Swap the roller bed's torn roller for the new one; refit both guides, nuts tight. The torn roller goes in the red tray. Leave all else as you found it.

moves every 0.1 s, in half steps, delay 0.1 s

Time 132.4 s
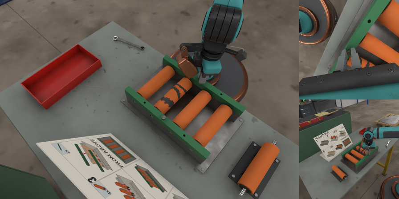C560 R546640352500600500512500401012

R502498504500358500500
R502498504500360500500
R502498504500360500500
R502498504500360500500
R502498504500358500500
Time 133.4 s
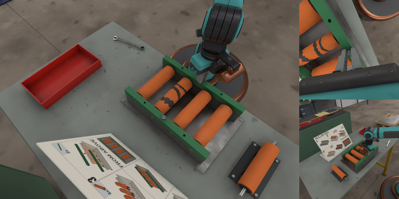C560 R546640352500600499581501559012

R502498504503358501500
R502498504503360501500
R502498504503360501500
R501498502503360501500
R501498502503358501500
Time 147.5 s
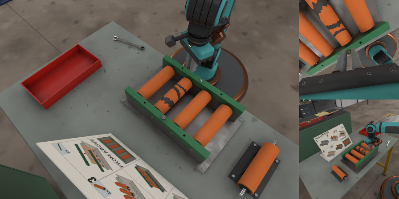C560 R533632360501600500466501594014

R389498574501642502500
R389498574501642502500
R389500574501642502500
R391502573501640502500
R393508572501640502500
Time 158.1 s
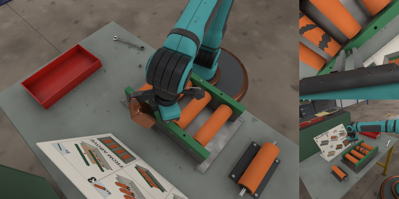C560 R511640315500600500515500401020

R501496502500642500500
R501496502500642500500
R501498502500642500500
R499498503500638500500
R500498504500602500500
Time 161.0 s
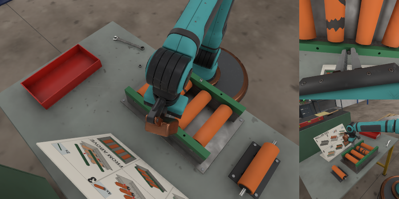C560 R511640315500600500595500468012

R500498504502358499500
R500498504503360501500
R500498504501360502500
R500498504501360502500
R500498504501360502500
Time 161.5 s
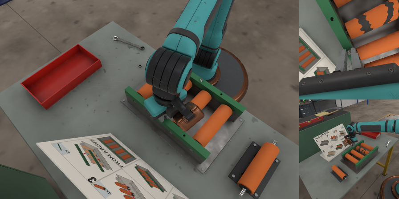C560 R511640315500600499576500565012

R500498504501360502500
R500498504501360502500
R500498504501358502500
R500498504501358502500
R500498504501362502500
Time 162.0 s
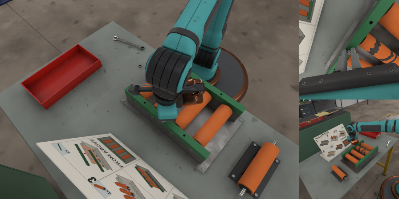C560 R511640315500600499483501598012

R500498504501396502500
R500498504501442502500
hold
hold
hold
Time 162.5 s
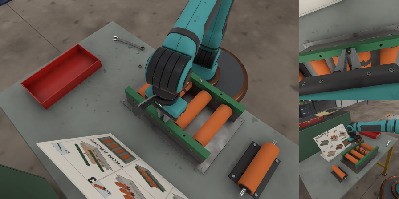C560 R511640315500600499425500566012

R501498502500500500500
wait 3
R499498503500508500510
R500498504500544500508
R500496504500588500500
R500496504500622500500
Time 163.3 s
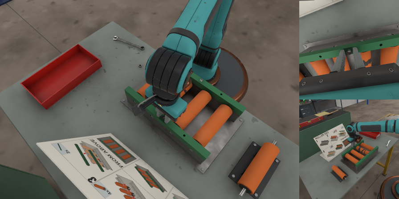C560 R511640315500600500429500570020

R501496502500636500500
R501498502500640500500
R501498502500640500500
R500498504499640498500
R500496504497640499500
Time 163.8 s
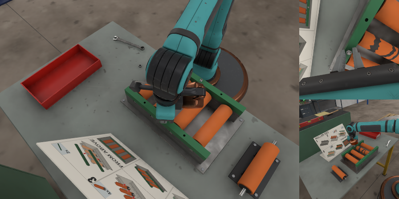C560 R511640315499600500517500599020

R500496504498642501500
R501496502498642501500
R501498502500642500500
R501498502499640498500
R502498504500640500500
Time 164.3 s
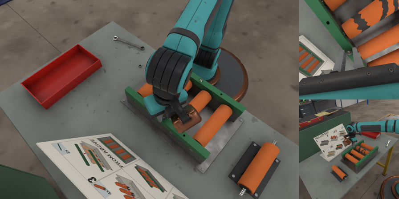C560 R511640315500600500593500536020

R502496504498640501500
R501496502498640501500
R501496502498640501500
R499498503500642500500
R501498502500642500500
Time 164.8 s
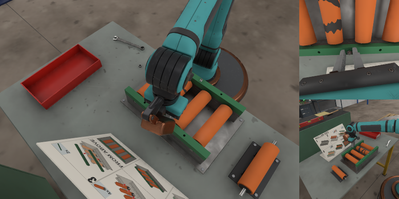C560 R511640315500600500578500438020

R501498502500642500500
R501496502500640500500
R502496504500640500500
R500498504500640500500
R502498504500640500500
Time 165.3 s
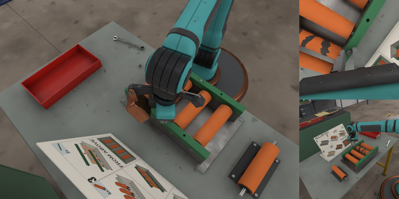C560 R511640315500600500486500401020

R501498502500640500500
R501496502500640500500
R499496503500608500500
R499498503500564500500
hold
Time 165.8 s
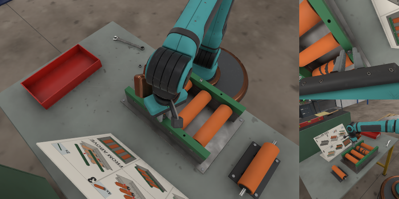C560 R511640315500600500409500459020

R501498502
hold
R501496502500498500480
R501496502500466500500
R501496502500422500500
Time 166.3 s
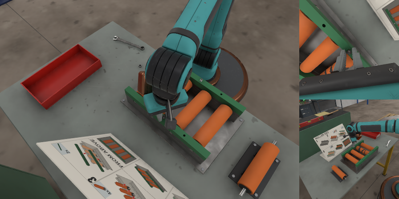C560 R511640315500600500405500468013

R501496502500382500500
R502496504500364500500
R502496504500360500500
R502496504500360500500
R502496504500360500500
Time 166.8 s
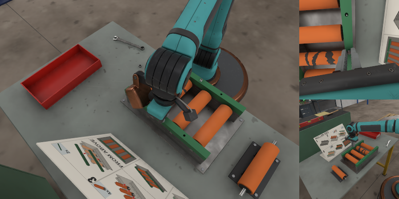C560 R511640315500600500454500411012

R502496504500358500500
R502496504500358500500
R502496504500358500500
R503496505500360500500
R503496505500360500500
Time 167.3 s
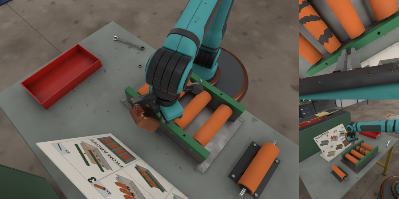C560 R511640315499600500553500415012

R503496505500360500500
R501496506502358499500
R501496506502358499500
R501496506502358499500
R501496506502360499500
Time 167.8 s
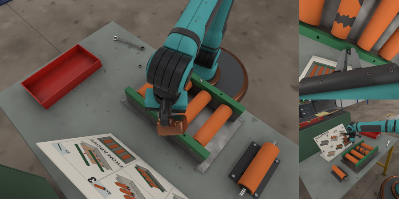C560 R511640315499600499600501503012

R501496506503360501500
R501496506503360501500
R500496504503360501500
R500496504503360501500
R498496505503360501500
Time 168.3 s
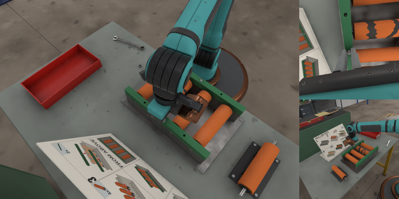C560 R511640315500600499549501587012

R498496505501358502500
R498496505501358502500
R500496504501358502500
R500496504501384502500
R499496503501428502500
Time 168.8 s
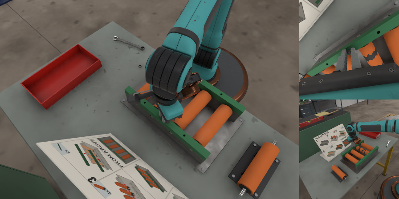C560 R511640315500600499449501586012

hold
hold
hold
hold
R499498503500548500510
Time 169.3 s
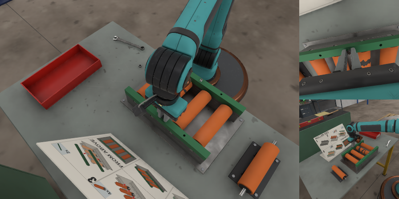C560 R511640315500600500425500566012

R499498503500594500508
R499498503500630500500
R502496504500638500500
R502496504500640500500
R502496504500642500500
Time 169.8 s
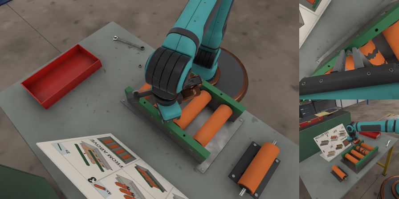C560 R511640315500600500477500597020

R499498503500642500500
R499498503500642500500
R499498503498640501500
R502496504498640501500
R502496504498640501500
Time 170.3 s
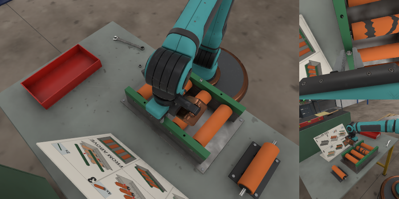C560 R511640315500600500573500569020

R501496502500640500500
R501498502500642500500
R501498502498642501500
R502498504498642501500
R502496504498640501500
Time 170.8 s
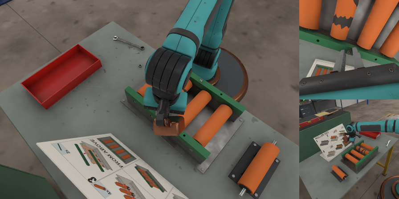C560 R511640315500600500596500472020

R501498502500640500500
R501498502500640500500
R501498502500640500500
R499496503498640501500
R499496503498642501500
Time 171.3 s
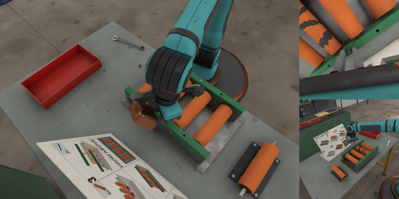C560 R511640315500600500525500403020

R499496503500642500500
R501498502500642500500
R501498502500640500500
R502498504500638500500
R502496504500602500500
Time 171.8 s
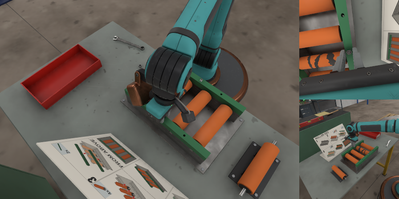C560 R511640315500600500429500429020

R501496502500558500500
hold
R501498502
hold
R500498504500496500480
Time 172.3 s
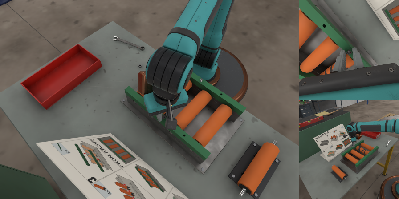C560 R511640315499600500405499468020

R500498504500462500500
R502498504500418500500
R502498504500380500500
R502496504500364500500
R502496504500358500500
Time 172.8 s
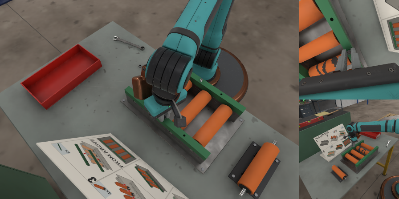C560 R511640315500600500423500436012

R502496504500358500500
R502496504500358500500
R502498504500358500500
R502498504500358500500
R502498504500358500500
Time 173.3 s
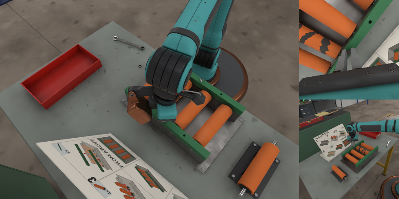C560 R511640315500600500515500401012

R502498504500358500500
R500498504500358500500
R500498504500358500500
R501498506500358500500
R501498506500356500500
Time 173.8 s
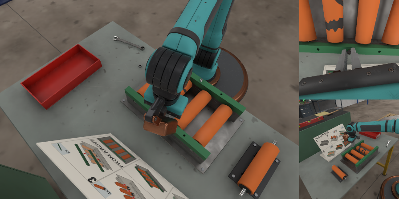C560 R511640315500600499593500463012

R501498506502356499500
R500498504503358501500
R500496504501358502500
R500496504501358502500
R500496504501358502500
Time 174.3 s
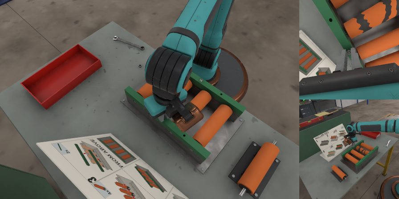C560 R511640315500600499579500561012

R500496504501358502500
R500498504501358502500
R500498504501358502500
R500498504501358502500
R500498504501358502500
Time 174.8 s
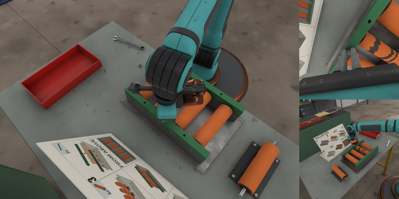C560 R511640315500600499487501599012

R500498504501386502500
R500498504501432502500
hold
R500498504500494500500
hold
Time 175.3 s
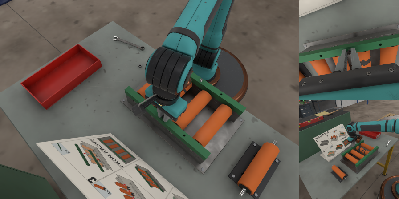C560 R511640315500600500425500567012

hold
R501498502
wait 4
R500498504500544500510
R500498504500588500508
R500498504500624500500
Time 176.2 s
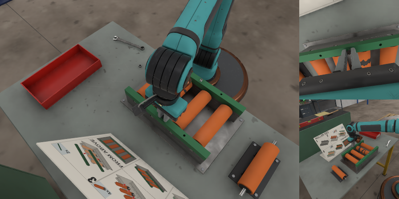C560 R511640315500600500428500569018

R499496503500636500500
R501496502500640500500
R501496502498642501500
R501498502498642501500
R500496504498640501500
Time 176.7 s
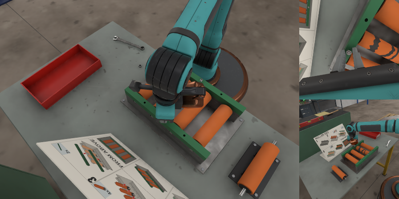C560 R511640315500600500516500599020

R499498503499640498500
R499496503499640498500
R501498502500642500500
R502496504498642501500
R502498504498640501500
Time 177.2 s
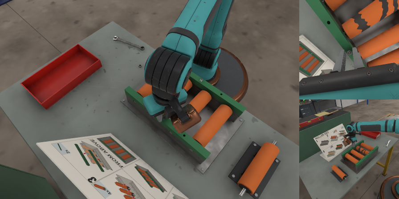C560 R511640315500600500593500536020

R502496504498640501500
R501498502500640500500
R501498502500642500500
R501498502500640500500
R502496504500640500500
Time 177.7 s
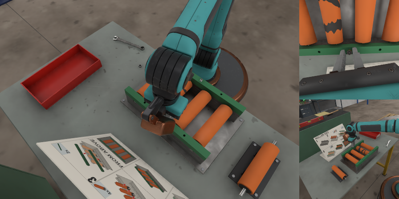C560 R511640315500600500578500438020

R501496502500640500500
R499496503500642500500
R499498503500642500500
R500498504500642500500
R502498504500640500500
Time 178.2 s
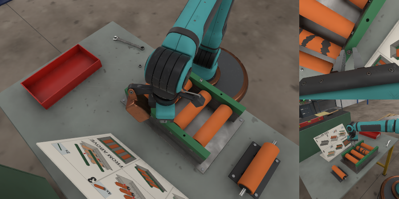C560 R511640315500600500486500401020

R501496502500640500500
R501496502500638500500
R501498502500608500500
R501498502500564500500
hold
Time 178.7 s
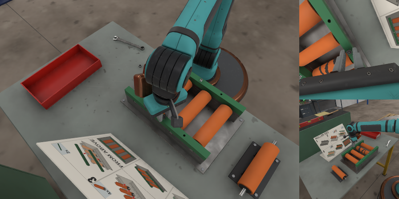C560 R511640315500600499409500458020

hold
hold
R502496504500452500480
R502498504500406500500
R499498503500370500500
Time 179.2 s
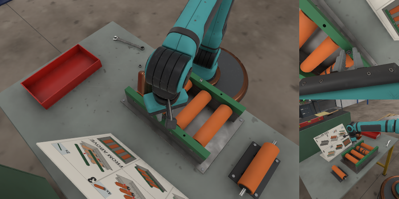C560 R511640315500600500407500464016

R502498504500360500500
R502498504500358500500
R502498504500358500500
R502498504500360500500
R502498504500360500500
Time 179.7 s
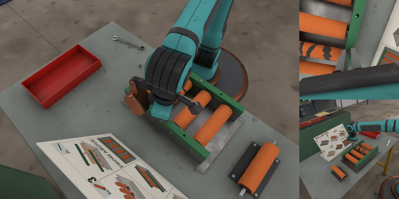C560 R511640315500600500479500402012

R502498504500360500500
R502498504500358500500
R502496504500358500500
R503496505500358500500
R501496506500358500500
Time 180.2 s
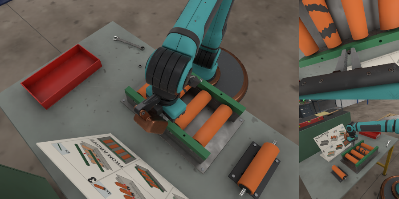C560 R511640315500600500573500432012

R501496506500358500500
R501496506500360500500
R501498506500360500500
R501498506500360500500
R500498504503358501500
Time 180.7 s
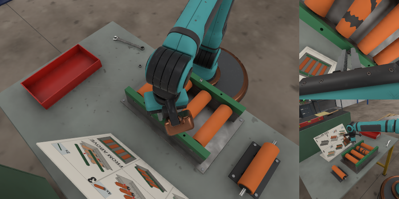C560 R511639315500600499596500529012

R500498504501358502500
R500498504501358502500
R500496504501360502500
R500496504501360502500
R500496504501360502500
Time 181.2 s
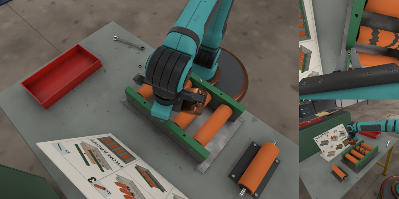C560 R511639315500600499523501597012

R500494504501358502500
R500494504501362502500
R499494503501396502500
R499494503502442499500
hold
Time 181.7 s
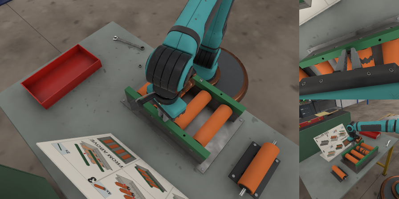C560 R511639315500600499431500573012

R502496504500496500500
R502498504
hold
R499496503500502500500
R495478513500518500500
